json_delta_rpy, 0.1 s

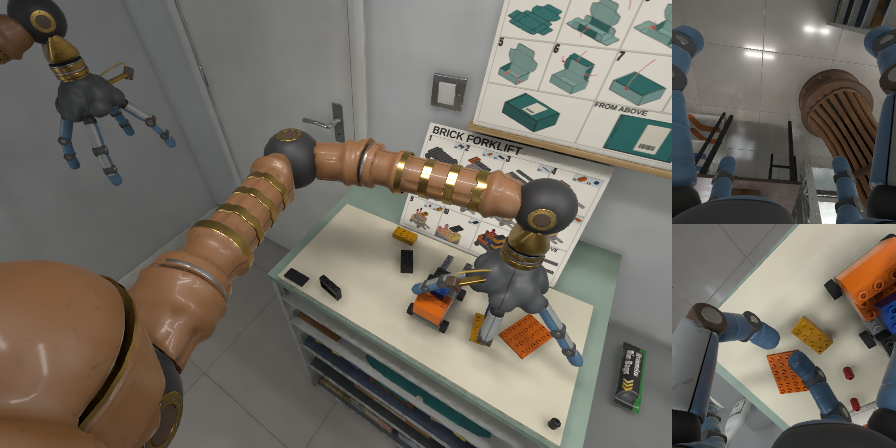R 163 -767 111, -11 15 -98, 65 -74 -19, 21, tips 0 -20 162, 146 0 157, 0 21 163, -146 0 157. L 745 -120 335, 0 0 -100, 0 -100 0, 195, tips 0 110 179, 110 0 179, 0 -110 179, -110 0 179. Base. Camera -73 -448 748, 69 -14 -71, -29 -95 -9

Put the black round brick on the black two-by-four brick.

{"right": {"position": {"x": -27.9, "y": -7.7, "z": -2.1}, "rotation": {"roll": -1.6, "pitch": -1.0, "yaw": 0.7}}}
